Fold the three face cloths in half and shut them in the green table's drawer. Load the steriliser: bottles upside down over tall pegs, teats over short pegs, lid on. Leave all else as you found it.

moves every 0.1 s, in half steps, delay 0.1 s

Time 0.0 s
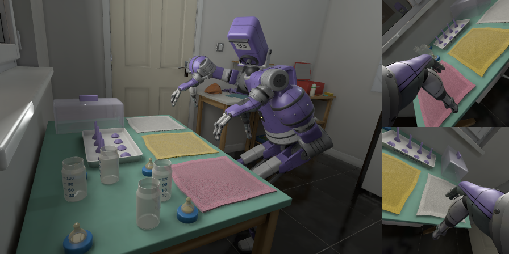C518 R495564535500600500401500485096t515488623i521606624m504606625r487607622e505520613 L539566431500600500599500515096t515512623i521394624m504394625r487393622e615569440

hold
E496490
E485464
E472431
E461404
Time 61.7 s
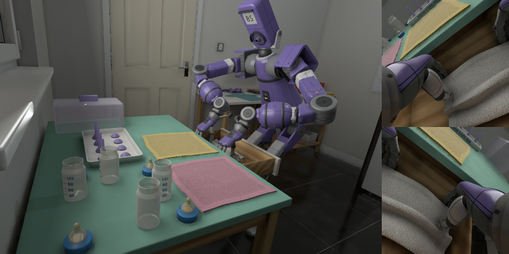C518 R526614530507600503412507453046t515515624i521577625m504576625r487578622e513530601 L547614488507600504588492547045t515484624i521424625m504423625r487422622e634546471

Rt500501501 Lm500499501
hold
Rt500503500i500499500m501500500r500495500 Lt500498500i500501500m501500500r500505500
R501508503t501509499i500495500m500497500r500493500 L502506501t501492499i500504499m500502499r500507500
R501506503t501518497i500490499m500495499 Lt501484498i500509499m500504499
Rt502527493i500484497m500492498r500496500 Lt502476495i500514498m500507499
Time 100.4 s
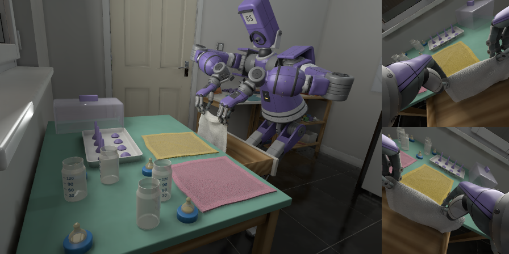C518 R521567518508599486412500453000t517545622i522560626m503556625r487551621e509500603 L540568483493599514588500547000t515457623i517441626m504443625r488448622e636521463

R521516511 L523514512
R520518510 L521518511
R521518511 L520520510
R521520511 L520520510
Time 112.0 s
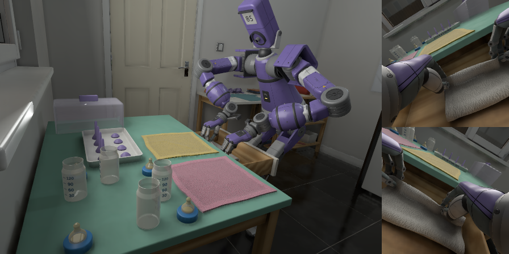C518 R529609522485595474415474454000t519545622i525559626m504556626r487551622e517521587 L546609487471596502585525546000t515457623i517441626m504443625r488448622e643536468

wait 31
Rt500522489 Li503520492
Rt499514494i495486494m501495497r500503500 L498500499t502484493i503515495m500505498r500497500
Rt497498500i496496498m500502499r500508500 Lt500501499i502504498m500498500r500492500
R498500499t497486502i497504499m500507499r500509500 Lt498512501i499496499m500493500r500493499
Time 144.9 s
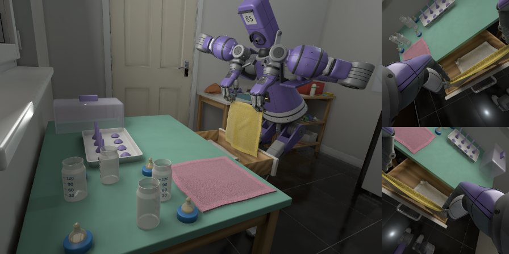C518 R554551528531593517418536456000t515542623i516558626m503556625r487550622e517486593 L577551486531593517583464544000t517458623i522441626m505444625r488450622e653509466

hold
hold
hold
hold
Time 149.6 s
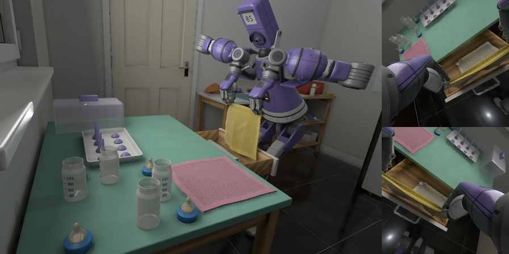C518 R552555528529595515417533455000t515542623i516558626m503556625r487550622e516487593 L575556485529594516583467544000t517457623i522441626m505444625r488450622e653510466

R487526494497500508500m502490495 L487526494495500508500
R481522493495500508500 L482522491495500508500
R476516489494500510500 L477516488496500510500
R473514487494502510500 L473514487496500510500
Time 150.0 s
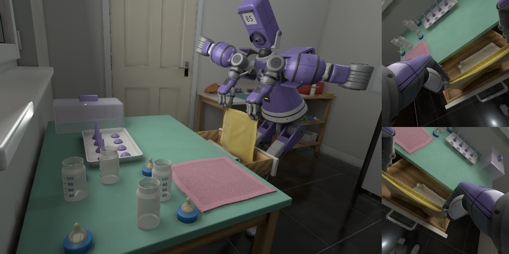C518 R549561526524596513415527454000t515542623i516558626m504556626r487550622e516490592 L572561483524596512585473545000t517457623i522441626m505444625r488450622e653511466

R474514488495502508500 L474514488494500510500
R476516489497500508500 L477516488495500508500
R479520489497500508500 L479518489497500508500e495500497
R479520489495500508500 L479522489497500508500i497521491e495496497
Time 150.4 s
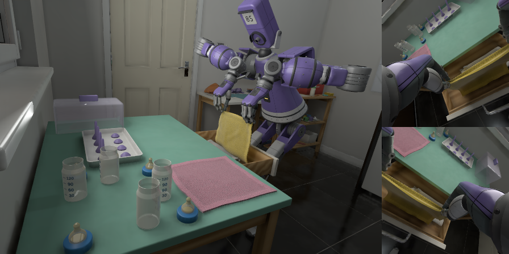C518 R543564523517598510413520454000t515542623i516558626m504557626r487550622e516491591 L566564480517598509587480546000t517457623i522441626m505444625r488450622e651513465

R479522489495500508500 L479522489495498508500e491506499
R479522489496500507500 L480522490495498508500e491512499
R478522490496500507500 L480522490496500507500e492508497
R479520492496500507500 L479520489496502507500
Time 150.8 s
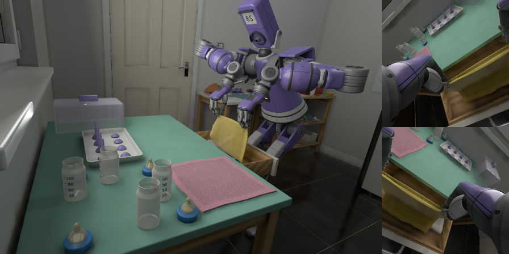C518 R538569520512599506413513453000t515542623i516558626m504557626r487550622e516494590 L561570478512599506587487547000t514457623i516441626m504444625r488450622e650514465

R480520490496500507500 L479520489496500507500
R480524490497500508500 L481524488496498507500
R480526490498500506500 L480524490498500506500
R479524492497500505500 L480524490498500506500
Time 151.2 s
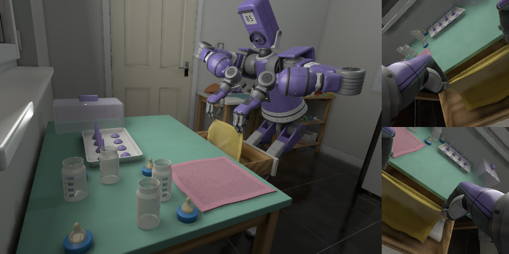C518 R534574518507600504412508453000t515542623i516558626m504557626r487550622e516497589 L556574476507600503588492547000t515457623i516441626m504444626r488450622e647515464

R479524492 L482524491497500505500
R482526491498500503500 L482526491497500505500
R482526491497500505500 L481526488497500505500
R480524490497500505500 L481526488
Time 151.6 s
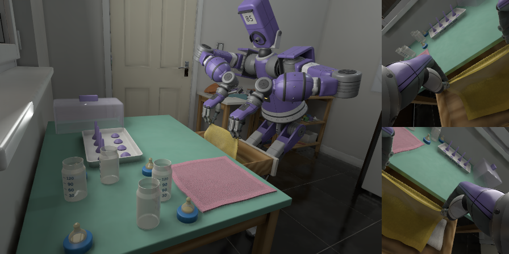C518 R529580516504600502412504453000t515542623i516558626m504557626r487550622e516500588 L552580473503600502588496547000t515457623i516441626m504444626r488450622e644518464

R482524491497500505500t503527487 L482524491498500503500
R484520492 L485520493497500505500
R489514495498500503500 L490514494
R494508498
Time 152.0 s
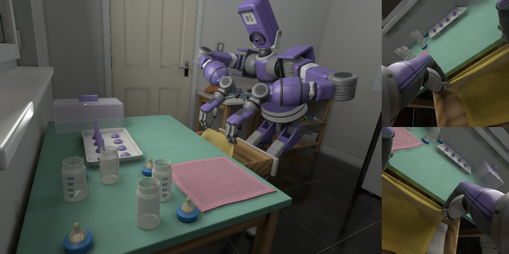C518 R525585514501600500412501453000t515543623i516559626m504557626r487550622e516504587 L548585471501600500588499547000t515457623i516441626m504444626r488450622e641521464

L498502499
hold
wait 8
R497508498 L497508498
R494518498 L495516497
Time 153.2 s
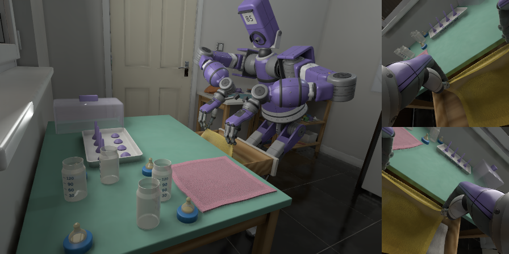C518 R525585514500600500412500453000t515543623i516559626m504557626r487550622e516505587 L547585471501600500588500547000t515457623i516441626m504444626r488450622e641521463

R499522502501500498500 L500520500
R507520504502500497500 L507520504501500498500
R516518508503500495500 L513518509503500495500
R521514511503500495500 L520516510504500493500
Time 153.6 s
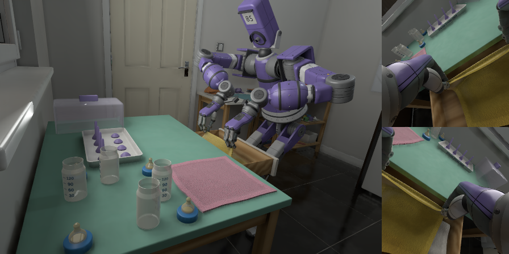C518 R525590514502600501412502453000t515543623i516559626m504557626r487550622e516507587 L548590472502600501588498547000t515457623i516441626m504444626r488450622e640523464

R525512513504500493500 L521516511504500493500
R524514515504500493500 L521516511504500493500
R524514515504500493500 L520518510503500492500
R525512513504500493500 L520518510503500492500
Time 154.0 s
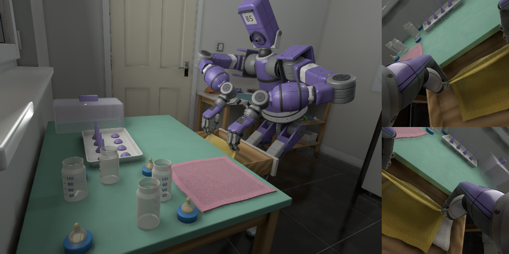C518 R531593517507600504412508453000t515543623i516559626m504557626r487550622e516509586 L553593474507600504588492547000t515457623i516441626m504444626r488450622e641523464

R523512512504500493500 L520520510504500493500
R523514512504500493500 L521520508504500493500
R521518511504500490500 L518522509504500490500
R520522510504500490500 L516522508505500489500
